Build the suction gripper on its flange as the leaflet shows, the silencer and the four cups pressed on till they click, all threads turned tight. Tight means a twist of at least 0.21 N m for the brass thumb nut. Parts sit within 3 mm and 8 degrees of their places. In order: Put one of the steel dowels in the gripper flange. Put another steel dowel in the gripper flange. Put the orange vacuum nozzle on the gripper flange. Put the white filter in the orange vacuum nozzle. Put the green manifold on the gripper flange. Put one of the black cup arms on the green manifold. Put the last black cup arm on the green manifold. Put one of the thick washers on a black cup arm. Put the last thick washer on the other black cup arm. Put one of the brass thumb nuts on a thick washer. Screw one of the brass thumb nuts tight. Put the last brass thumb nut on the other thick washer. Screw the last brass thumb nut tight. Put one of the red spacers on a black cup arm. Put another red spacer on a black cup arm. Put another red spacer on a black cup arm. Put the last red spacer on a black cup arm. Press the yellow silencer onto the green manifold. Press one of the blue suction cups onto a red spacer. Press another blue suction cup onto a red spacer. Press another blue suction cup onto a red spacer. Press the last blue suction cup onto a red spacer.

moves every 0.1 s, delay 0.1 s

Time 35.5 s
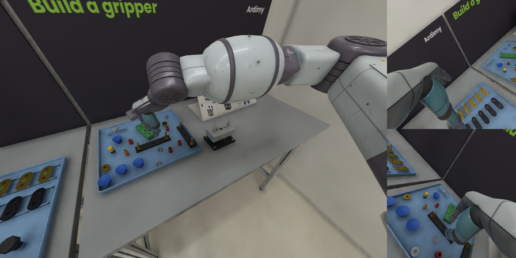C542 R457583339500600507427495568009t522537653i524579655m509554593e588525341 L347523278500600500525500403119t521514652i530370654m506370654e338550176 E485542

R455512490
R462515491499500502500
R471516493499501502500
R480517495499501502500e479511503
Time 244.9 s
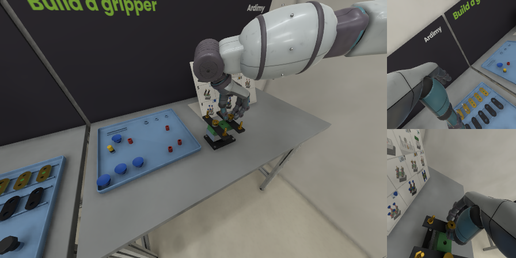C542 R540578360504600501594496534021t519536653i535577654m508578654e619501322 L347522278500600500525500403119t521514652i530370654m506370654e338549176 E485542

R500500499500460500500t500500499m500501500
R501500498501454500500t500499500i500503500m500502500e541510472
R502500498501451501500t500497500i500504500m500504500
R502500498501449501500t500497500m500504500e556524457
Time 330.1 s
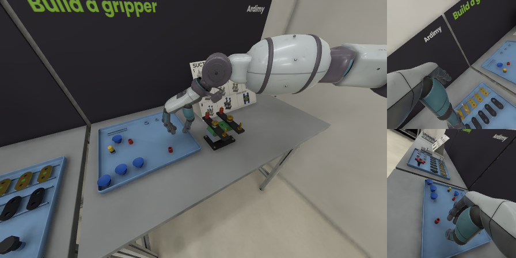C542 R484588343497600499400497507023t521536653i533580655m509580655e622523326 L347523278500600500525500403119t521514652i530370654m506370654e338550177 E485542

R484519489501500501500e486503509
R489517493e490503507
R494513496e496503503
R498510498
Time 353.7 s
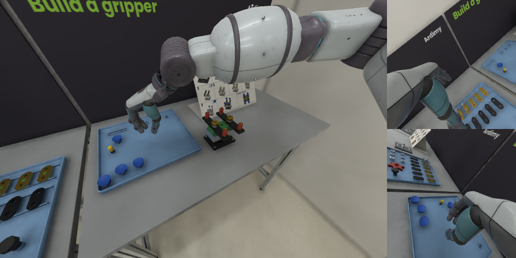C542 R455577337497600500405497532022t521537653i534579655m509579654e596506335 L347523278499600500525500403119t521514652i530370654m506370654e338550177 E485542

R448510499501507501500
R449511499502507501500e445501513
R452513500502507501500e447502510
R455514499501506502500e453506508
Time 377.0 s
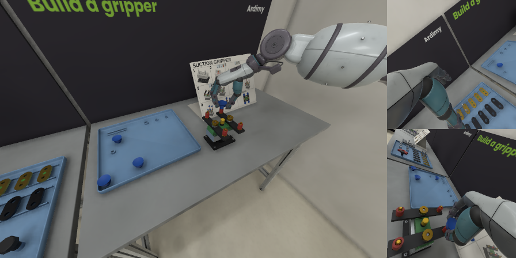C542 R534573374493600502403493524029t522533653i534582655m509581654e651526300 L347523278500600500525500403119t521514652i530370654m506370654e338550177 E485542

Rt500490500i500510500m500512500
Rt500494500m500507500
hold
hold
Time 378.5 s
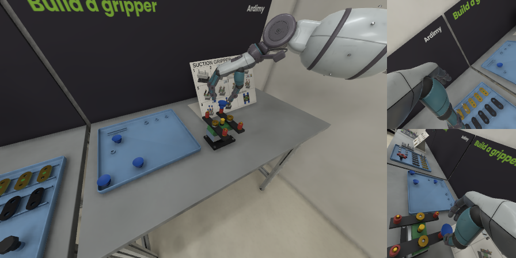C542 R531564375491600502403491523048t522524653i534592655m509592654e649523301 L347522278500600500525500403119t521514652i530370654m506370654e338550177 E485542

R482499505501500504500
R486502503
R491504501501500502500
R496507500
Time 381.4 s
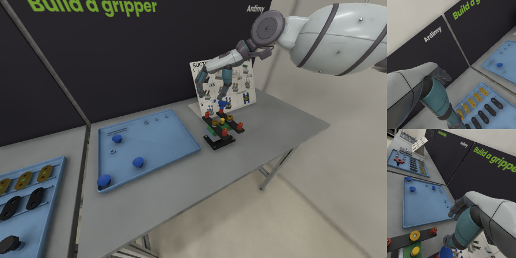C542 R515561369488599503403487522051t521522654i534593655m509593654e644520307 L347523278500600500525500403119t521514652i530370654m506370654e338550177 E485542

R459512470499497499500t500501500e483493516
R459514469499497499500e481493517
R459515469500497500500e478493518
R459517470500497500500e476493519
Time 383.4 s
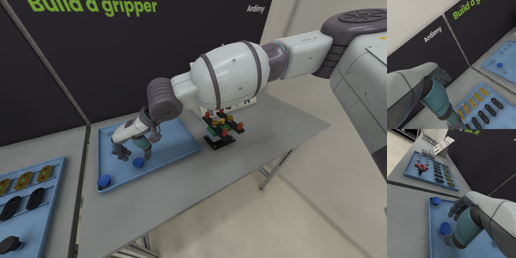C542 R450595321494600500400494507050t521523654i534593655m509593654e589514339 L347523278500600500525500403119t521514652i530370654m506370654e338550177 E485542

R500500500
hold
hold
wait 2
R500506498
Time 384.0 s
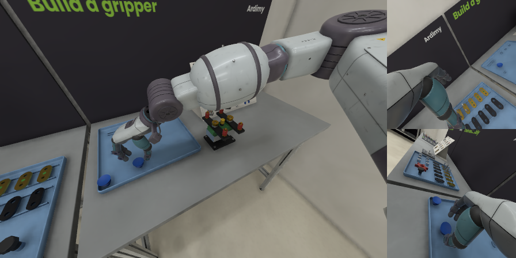C542 R450595321494600500400494507050t521523654i534593655m509593654e589514339 L347523278500600500525500403119t521514652i530370654m506370654e338550177 E485542

R500511496
R500514497
R500514500
R500513501e499507502
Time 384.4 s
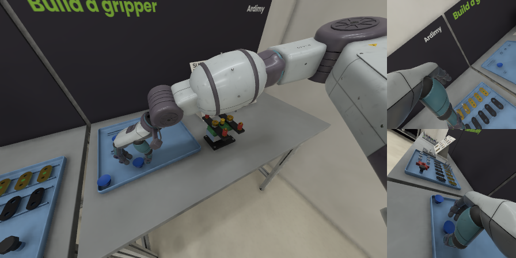C542 R450601320494600500400494507050t521523654i534593655m509593654e589518340 L347523278500600500525500403119t521514652i530370654m506370654e338550177 E485542

R500511500e497503501
R500508500e499504501
R500507499e499505501
hold
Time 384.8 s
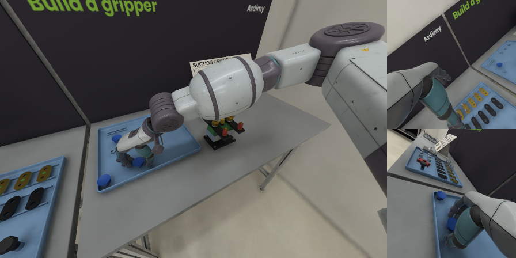C542 R450604320494600500400494507050t521523654i534593655m509593654e588520340 L347523278500600500525500403119t521514652i530370654m506370654e338550177 E485542

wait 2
Rt500502500i500498500m500498500
Rt500505500i500494500m500495500
hold
Rt500506500i500494500m500495500
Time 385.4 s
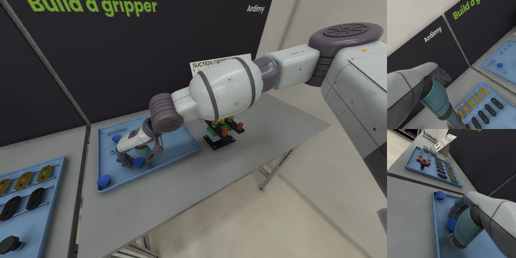C542 R450605320494600500400494507045t521525654i534590655m509590654e588520340 L347523278500600500525500403119t521514652i530370654m506370654e338550177 E485542

Rt500505500i500494500m500495500
Rt500505500i500494500m500495500
Rt500505500i500494500m500495500
Rt500506500i500494500m500495500
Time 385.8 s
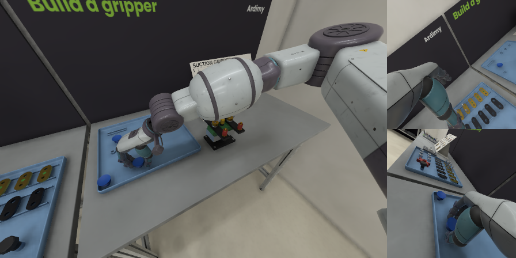C542 R450605320494600500400494507031t521531654i534581655m509583654e588520340 L347523278500600500525500403119t521514652i530370654m506370654e338550177 E485542

Rt500506500i500494500m500495500
Rt500506500i500494500m500495500
Rt500501499i499499499m500495500
Rt501506498i499496498m500499499
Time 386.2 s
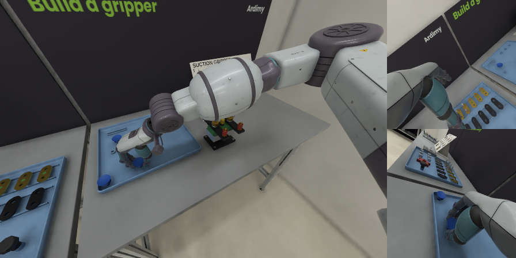C542 R450604320494600500400494507024t521534654i534578656m509579655e588520340 L347523278500600500525500403119t521514652i530370654m506370654e338550177 E485542

Rt501513497i499493498m500496498
Rt502519495i499491498m499494497
R501499500t502515496i499492498m499495498
R502492501t502514497
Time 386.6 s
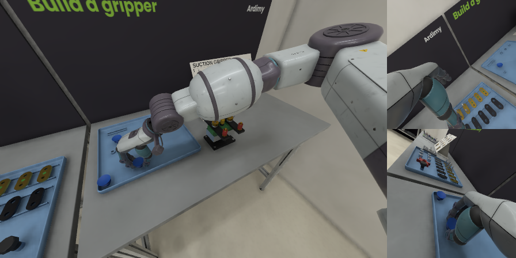C542 R450605320494600500400494507022t521536653i534578655m509579654e588520340 L347523278500600500525500403119t521514652i530370654m506370654e338550177 E485542

R504484503
R512476507
R520472513
R530471520t502515496i498491497m500494498e536484484
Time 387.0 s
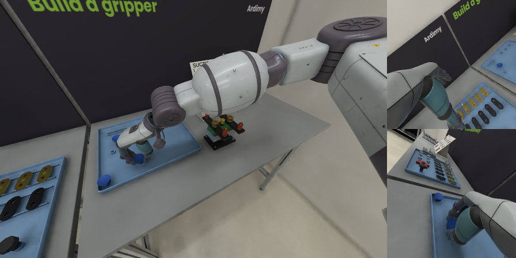C542 R454597322494600500400494507022t521536653i534578655m508578654e595515337 L347523278500600500525500403119t521514652i530370654m506370654e338550177 E485542

R536473525500500500500t502517495i498490497e541487481
R540474528t503518495i498489497m500493497
R541476528t503519495m500492497
R541478529
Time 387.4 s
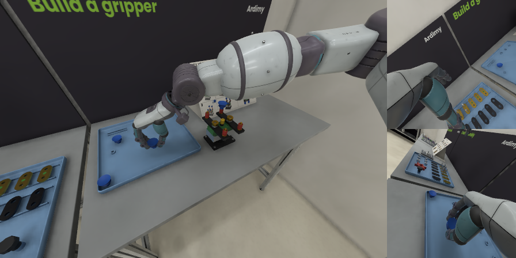C542 R469585333493600501400493507022t520536653i534578655m509578654e613513329 L347523278500600500525500403119t521514652i530370654m506370654e338551177 E485542

R541478529e536504479
R542478529e534502478
R542478528e531505479
R542478529e528505480
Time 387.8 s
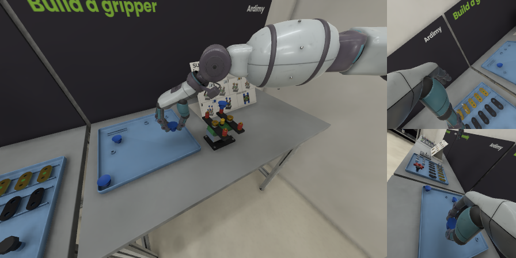C542 R487576345493600500400493506022t521536653i534577655m509578654e629515319 L347523278500600500525500403119t521514652i530370654m506370654e338551177 E485542

R542480529
R540482528
R538485527
R533490524e514504488
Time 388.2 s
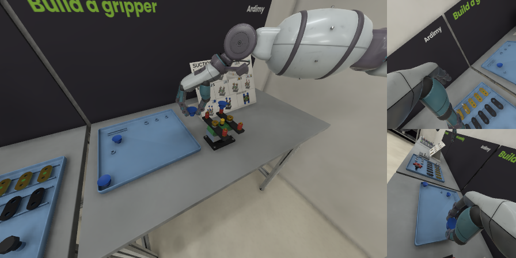C542 R504567357493600500400493506022t521536653i534577655m509578654e638519312 L347523278500600500525500403119t521514652i530370654m506370654e338551177 E485542

R528496520e511502490
R521503515
R514510510
R507513505
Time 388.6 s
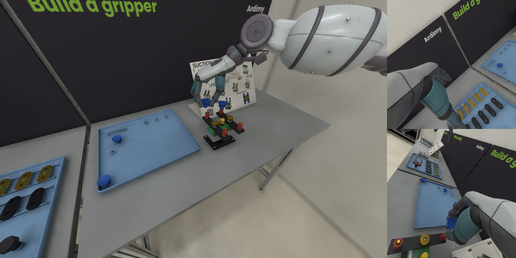C542 R515566364493600500400493506022t521536653i534577655m509578654e642520309 L347523278500600500525500403119t521514652i530370654m506370654e338551177 E485542

R503511502
R500506500
hold
hold
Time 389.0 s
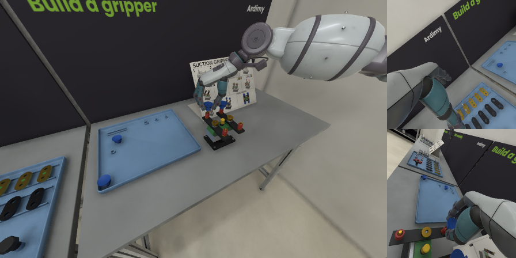C542 R517570365494600500400494506022t521536653i534577655m509578654e642522309 L347523278500600500525500403119t521514652i530370654m506370654e338550177 E485542

hold
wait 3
R500502500
R500505500
R501506500
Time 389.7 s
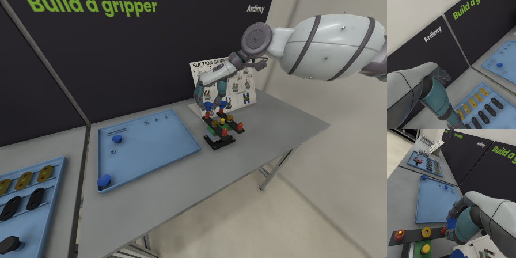C542 R517571365494600500400494506022t521536653i534577655m509578654e642522309 L347523278500600500525500403119t521514652i530370654m506370654e338550177 E485542

R501506500
R500506500
R500505500
R500504500
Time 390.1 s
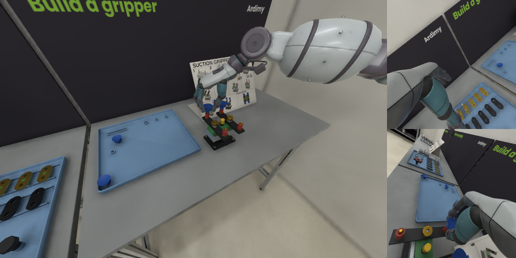C542 R517573365494600500400494506022t521536653i534577655m509578654e643523309 L347523278500600500525500403119t521514652i530370654m506370654e338550177 E485542

Rt504518495i498488496
hold
hold
hold
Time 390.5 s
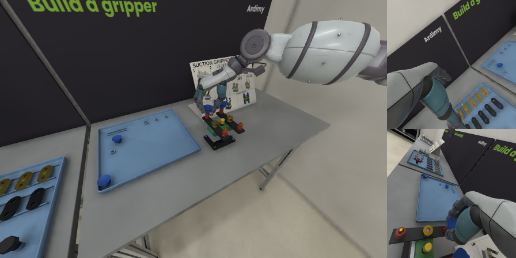C542 R517573365494600500400494506021t521536653i535577655m509578654e643523309 L347523278500600500525500403119t521514652i530370654m506370654e338550177 E485542

Rt502510498i499494499m500496499
Rt499500500i500500501m500500501
Rt500499500i500501500m500501500
hold
Rt500500499i500501499m500501499
Rt500499500m500501500
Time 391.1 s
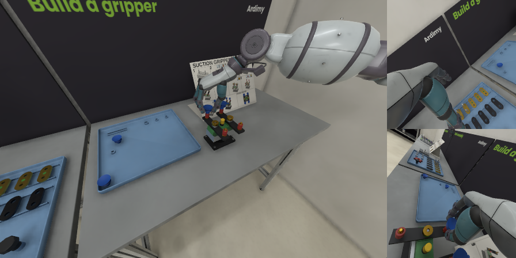C542 R517573365494600500400494506025t521534654i535579655m509579654e643523309 L347523278500600500525500403119t521514652i530370654m506370654e338550177 E485542

Rt500496500i500505500m500505500
Rt501492500i499511499m500510500
Rt501491500i499512500m500512500
hold
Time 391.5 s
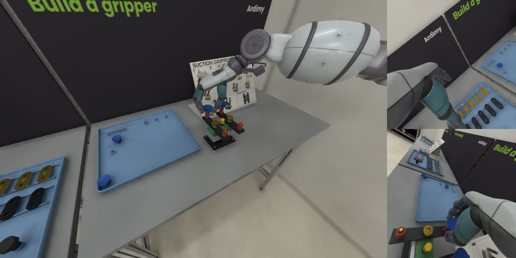C542 R517574365494600500400494506038t521528653i535586655m509586654e643523309 L347523278500600500525500403119t521514652i530370654m506370654e338550177 E485542

Rm500504500
Rt500499500
hold
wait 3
R500493500
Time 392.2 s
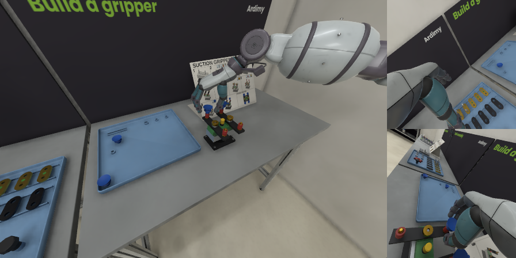C542 R517574365494600500400494506048t521524653i534592655m509593654e643523309 L347523278500600500525500403119t521514652i530370654m506370654e338550177 E485542

R500485500e500494499
R500481500e499490499
R499481500500500501500
R493486500500500502500
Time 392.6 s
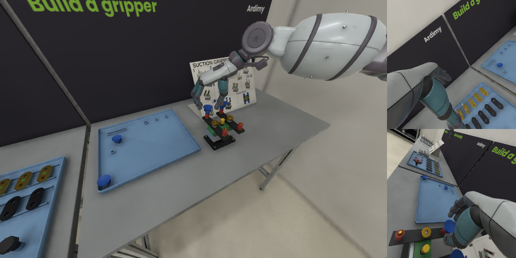C542 R517566365493600500400493506048t521524653i534592655m509593654e642520309 L347523278500600500525500403119t521514652i530370654m506370654e338550177 E485542

R487492501500500503500
R483497502500500504500
R482499503501500504500
R485502502501500503500
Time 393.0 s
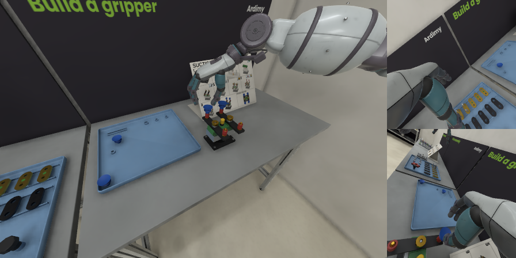C542 R511564366489599500401489506048t521524653i534592655m509593654e640520311 L347523278500600500525500403119t521514652i530370654m506370654e338550177 E485542

R491504500500500502500
R497507500
R500509500
R501509500e501500499
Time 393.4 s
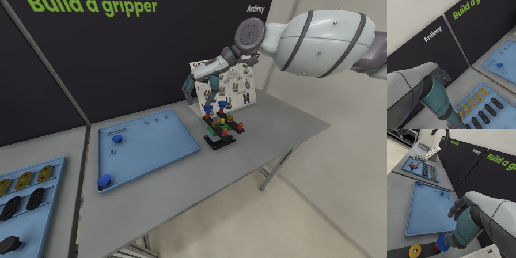C542 R507566366486599501401486506048t521524653i534592655m509593654e639522312 L347523278500600500525500403119t521514652i530370654m506370654e338550177 E485542

R501507500
R501508500
R501510500
R501510501t500498500
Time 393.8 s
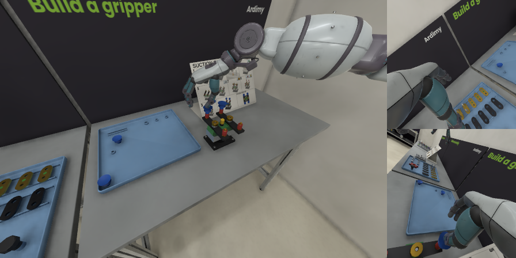C542 R508568366487599501401487506046t521526653i534592655m509593654e639521313 L347523278500600500525500403119t521514652i530370654m506370654e338551177 E485542

hold
Rt500496501
Rt499495501
Rt499494501
R500510501
R500511501t499493501
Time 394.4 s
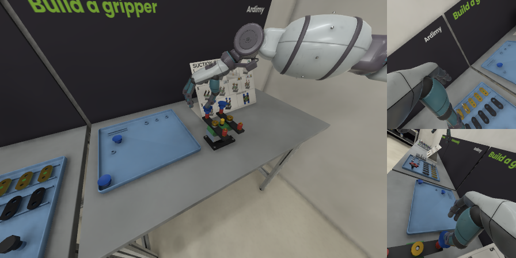C542 R508568366488599501401488506045t522527652i534592655m509593654e639521313 L347523278500600500525500403119t521514652i530370654m506370654e338551178 E485542

hold
R500511501500500502500t499492501
Rt499492502
Rt499491502
R501510501t499490502i500501500
R501504501t500489501m500501500
R500495502
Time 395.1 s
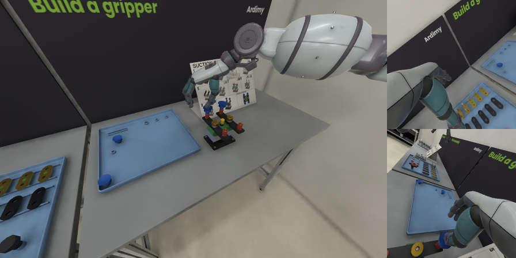C542 R508568366488599501401488506047t521525654i534593655m509593654e639521313 L347523278500600500525500403119t521514652i530370654m506370654e338551177 E485542

R498487501t500489500
R494481499t500498500e497491501
R483485496t500505499
R471492495500501499500t500507499
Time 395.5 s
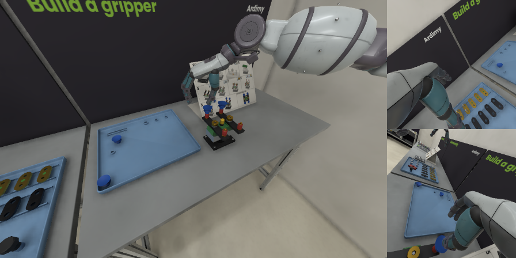C542 R504562366486599501401486506056t521517654i534593655m509593654e637519314 L347523278500600500525500403119t521514652i530370654m506370654e338551177 E485542

R460502494e474488519
R453508494500501499500t500503500e468487522
R450512493500501499500e465488523
R449513492501502499500e462489523
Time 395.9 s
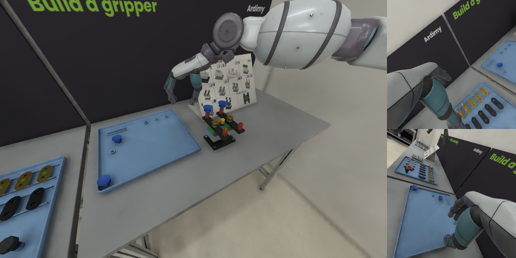C542 R486564363489599500401489508050t521523653i534593655m509593654e623513323 L347523278500600500525500403119t521514652i530370654m506370654e338550177 E485542

R449515491e460490522
R449516491500501500500e458491521
R449516492500501500500e457490519
R449517493501502499500
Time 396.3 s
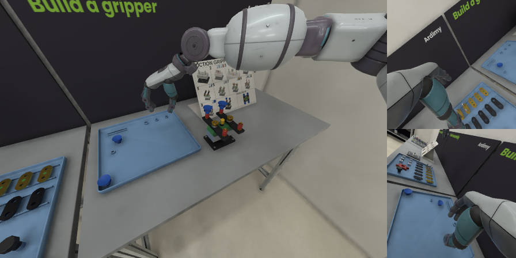C542 R464571359490600500401490510050t521523653i534593655m509593654e605509332 L347523278499600500525500403119t521514652i530370654m506370654e338550177 E485542

R450517493
R450516492500501500500e451493514
R450516492500502500500
R450517492
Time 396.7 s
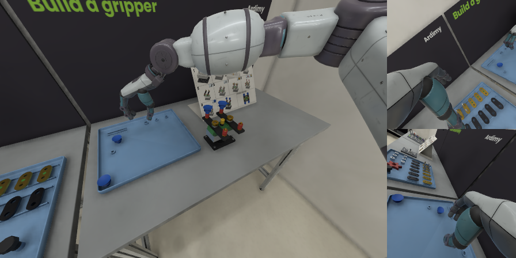C542 R440579355492600500401492513050t521523653i534593655m509593654e584506338 L347523278499600500525500403119t521514652i530370654m506370654e338550177 E485542

R452518493501501499500e450500509
R456520494e452498506
R462520494501501500500e459501504
R470520495500502500500e468505503
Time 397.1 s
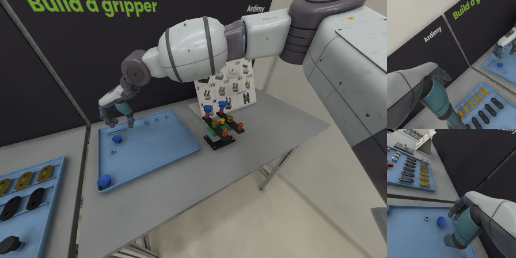C542 R424586353494600501401494514050t521523653i534593655m509593654e564506341 L347523278500600500525500403119t521514652i530370654m506370654e338550177 E485542

R479519497
R486517499
R493515500
R497511500
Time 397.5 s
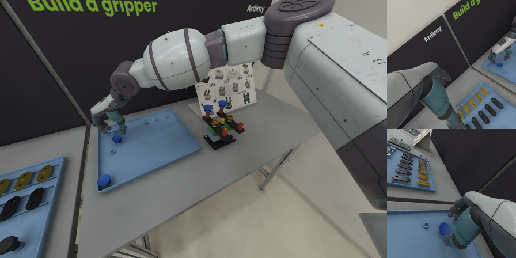C542 R417594352494600500401494515050t521523653i534593655m509593654e556509342 L347522278500600500525500403119t521514652i530370654m506370654e338550177 E485542

R499505500
hold
hold
hold
hold
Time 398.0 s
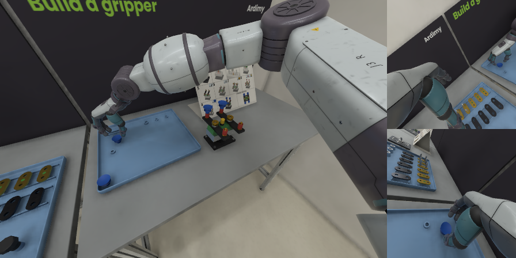C542 R417595352494600501401494515050t521523653i534593655m509593654e555510342 L347522278500600500525500403119t521514652i530370654m506370654e338550177 E485542

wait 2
R500506498
R500511497e496500500
R500515498
R500514500
R500514500
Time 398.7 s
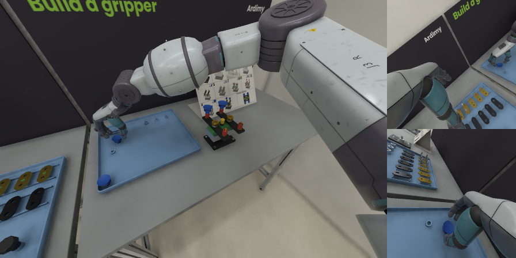C542 R417600351494600501401494515050t521523653i534593655m509593654e554512343 L347523278500600500525500403119t521514652i530370654m506370654e338550177 E485542

R500511500
R500508500
R500505500
R500503500
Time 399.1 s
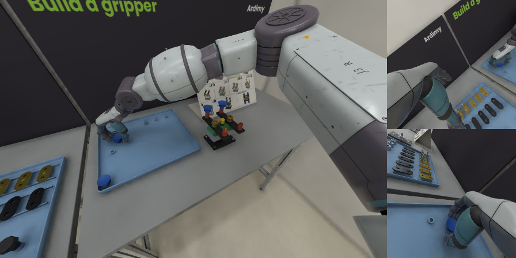C542 R417604351494600501401494515050t521523653i534593655m509593654e554514343 L347523278500600500525500403119t521514652i530370654m506370654e338550177 E485542

hold
hold
Rt500501500i500497500m500499500
Rt500505500i500494500m500495500
Ri500494500
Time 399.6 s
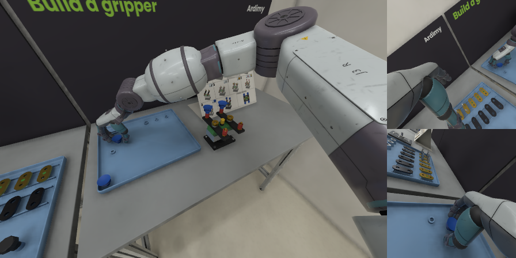C542 R417604351494600501401494515047t521524653i534590655m509592654e553514343 L347523278500600500525500403119t521514652i530370654m506370654e338550177 E485542

Ri500494500m500495500
Rt500504500i500494500m500495500
Rt500504500i500494500m500495500
Rt500504500i500493500m500495500
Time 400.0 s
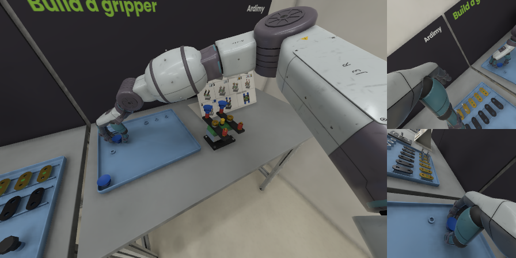C542 R417604351494600501401494515035t521529653i534583655m509585654e553514343 L347523278500600500525500403119t521514652i530370654m506370654e338550177 E485542

Rt500505500i500493500m500495500
Rt500505500i500493500m500495500
Rt500505500i499493499m500495500
Rt500500499i499498499m500495500
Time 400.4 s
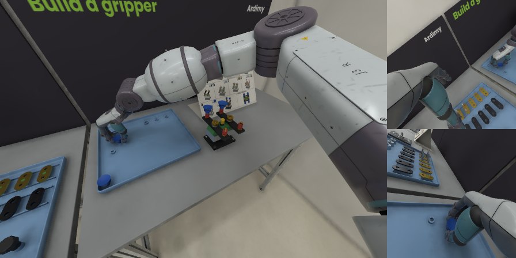C542 R417604351494600501401494515025t521532654i534576655m509579654e553514343 L347523278500600500525500403119t521514652i530370654m506370654e338550177 E485542

Rm500495500
Rm500495500
Rt501509499i500495499m500499499
Rt501515497i499493498m500498498
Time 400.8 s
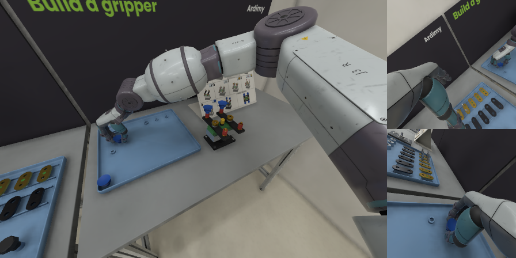C542 R417604351494600501401494515024t521531653i534575655m509576655e554514343 L347523278500600500525500403119t521514652i530370654m506370654e338550177 E485542

Rt501516497i499493498m500497498
R500499500
R502492500i499492498
R506484499m499495498e508490498
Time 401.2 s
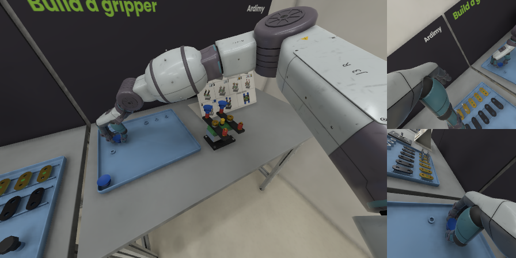C542 R417603351494600501401494515023t521533653i534575655m509577654e554513343 L347523278500600500525500403119t521514652i530370654m506370654e338550177 E485542

R516478499e517483496
R527476498e529485496
R539477498t502514497e541488495
R547478499t502515497i498491497m500494497e550490493
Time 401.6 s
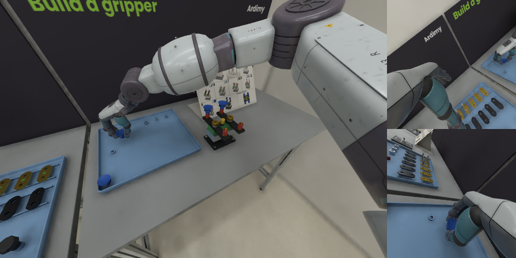C542 R428594350494600501401493515022t521534653i534575655m508577654e566507341 L347523278500600500525500403119t521514652i530370654m506370654e338551177 E485542

R552482499t503516496i498490497m500493497e551493491
R552483499t503518496e553493488
R553485498e553497486
R553486498e553500484
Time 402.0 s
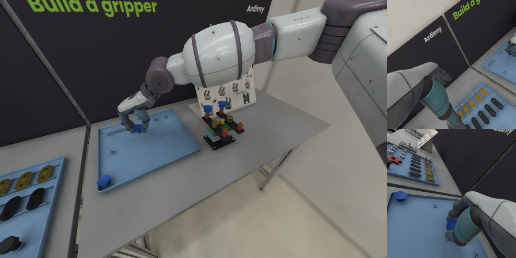C542 R450586350493600501401493515022t521534653i534575655m509576654e589504336 L347523278500600500525500403119t521514652i530370654m506370654e338551177 E485542

R553486498i498489496e552503482
R553486498e552503479
R553486498e551506477
R553485499500500499500e551506474
